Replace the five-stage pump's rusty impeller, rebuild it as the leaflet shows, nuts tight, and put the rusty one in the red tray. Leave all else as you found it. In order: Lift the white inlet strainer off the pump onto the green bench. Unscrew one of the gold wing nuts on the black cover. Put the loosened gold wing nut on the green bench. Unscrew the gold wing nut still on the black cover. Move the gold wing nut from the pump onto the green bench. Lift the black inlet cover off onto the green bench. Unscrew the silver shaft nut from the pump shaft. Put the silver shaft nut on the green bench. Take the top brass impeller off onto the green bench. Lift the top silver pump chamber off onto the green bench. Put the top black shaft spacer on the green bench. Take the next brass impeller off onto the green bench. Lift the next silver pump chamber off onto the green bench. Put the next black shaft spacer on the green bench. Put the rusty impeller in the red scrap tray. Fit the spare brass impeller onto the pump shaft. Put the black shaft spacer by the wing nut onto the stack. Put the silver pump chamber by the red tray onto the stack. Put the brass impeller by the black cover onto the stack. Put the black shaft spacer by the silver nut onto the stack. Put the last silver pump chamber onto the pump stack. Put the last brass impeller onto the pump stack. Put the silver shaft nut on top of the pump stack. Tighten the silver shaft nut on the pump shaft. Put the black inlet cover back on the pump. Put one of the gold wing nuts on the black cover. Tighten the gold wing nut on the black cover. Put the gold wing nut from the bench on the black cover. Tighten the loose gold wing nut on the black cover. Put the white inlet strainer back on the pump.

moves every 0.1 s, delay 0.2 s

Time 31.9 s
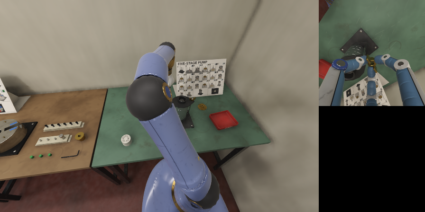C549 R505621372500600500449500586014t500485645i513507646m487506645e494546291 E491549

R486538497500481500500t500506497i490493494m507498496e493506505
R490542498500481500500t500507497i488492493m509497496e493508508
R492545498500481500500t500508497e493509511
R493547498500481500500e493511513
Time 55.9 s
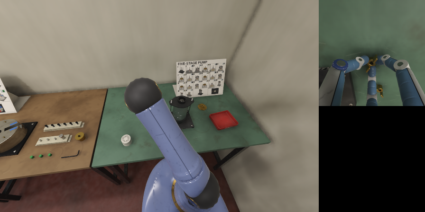C549 R501685348500600500407500536012t500484646i512507645m489507645e490555304 E491549

Rt500499500i501500500m499500500
Rt500499500i501501500m499501500
Rt500498500i502501500m498501500
R500499500t500497500i502501500m498501500
R500488500t500493500i506503500m494503500
R500473500t500487501i512507501m489506501
R501458501t500484501i515509501m484509501
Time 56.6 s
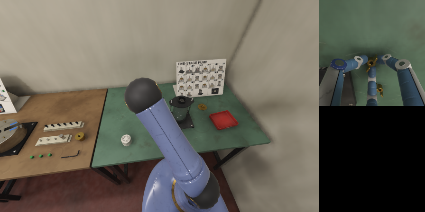C549 R501685348500600500407500536019t500481646i515509646m486508645e490555303 E491549

R502449502t500483501i516509501m483510501e512477468
R504445504500500500500t500489500m487507500e516477468
R505445505i507504500e520479472
R507445507m497502500e522482476
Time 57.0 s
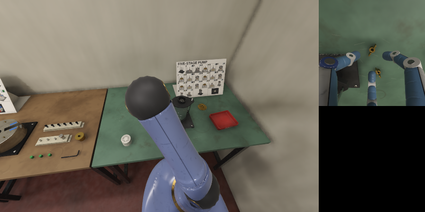C549 R501667349500600500407500536056t500462647i531518647m470518647e494547293 E491549

R508445508499500500500e523484479
R510445510e523487484
R513447512e521490489
R520452518e515495498
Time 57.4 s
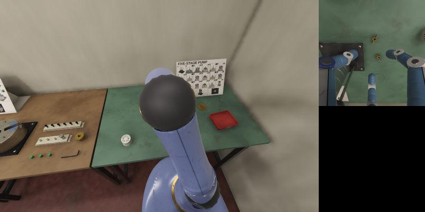C549 R505644351500600501407499536066t500459647i536521647m465521646e504539283 E491549

R527459524e507499507
R535471530e498505519
R540483534e493510529
R542493536e494514536
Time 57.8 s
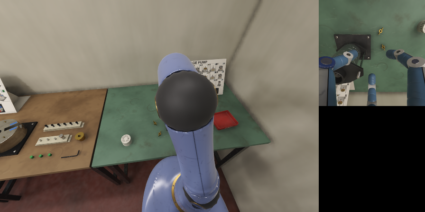C549 R516624361500600500407500536066t500459647i536521647m465521646e510536283 E491549

R541498534e497515537
R535500528
R525502521
R513510511
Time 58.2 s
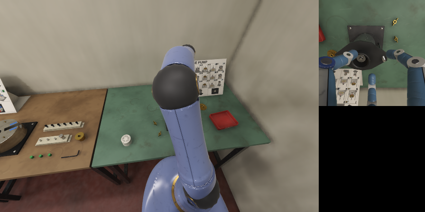C549 R532622374500600499407500536066t500459647i536521647m465521646e509543298 E491549

R505518504
R501523500
R500523500
R500514500
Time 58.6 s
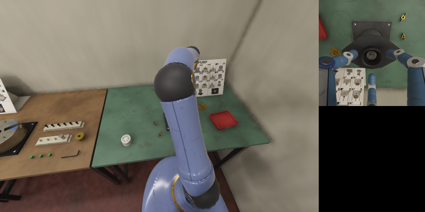C549 R536627377500600499407500536066t500459647i536521647m465521646e509545303 E491549

hold
hold
hold
R500500500t500503500i497498500m502498500
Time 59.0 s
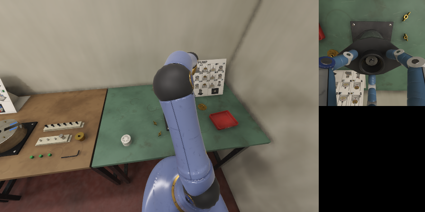C549 R536632377500600500407500536066t500459647i536521647m465521646e509546304 E491549

Rt500509500i493496500m507496500
Rt500512500i489494500m510494500
Rt500512500i489494500m510494500
Rt500502499i497498499m503498499
Rt500509496i488493495m511494495
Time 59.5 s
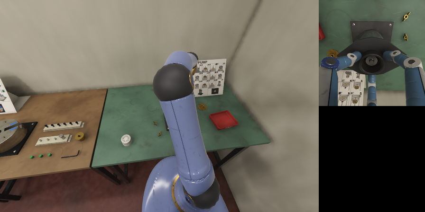C549 R536632377500600500407500536049t500468647i529517647m472516647e509546304 E491549

Rt500518492i478487489m521488490
Rt500522491i474485486m525486487
Ri475485487m524486488
hold
hold
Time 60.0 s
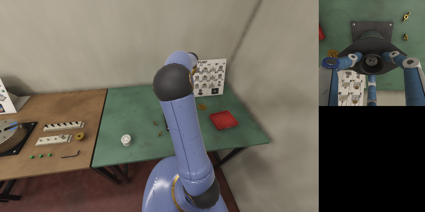C549 R536632377500600500407500536046t500469646i527516646m474515646e508546304 E491549

hold
hold
R499498500
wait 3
R500489500i476484488
R500479500e500497494
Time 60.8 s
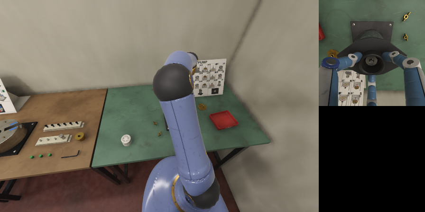C549 R535632377500600500407500536046t500469646i527516646m474515646e508546304 E491549

R498470500
R494466501
R482469503
R469478505
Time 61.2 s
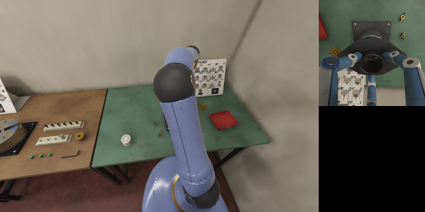C549 R534621377500600500407500536046t500469646i527516646m474515646e509544301 E491549

R455489507
R449497509e480508501
R446504509i476483488m524487489e477511503
R445509508e478513504
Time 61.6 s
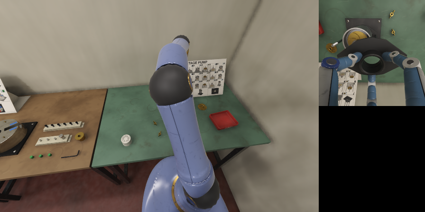C549 R521616380500600500407500536046t500469646i527516646m474515646e507544300 E491549

R447515508e479514505
R450521507e479516506
R454528507e479518507
R457532507
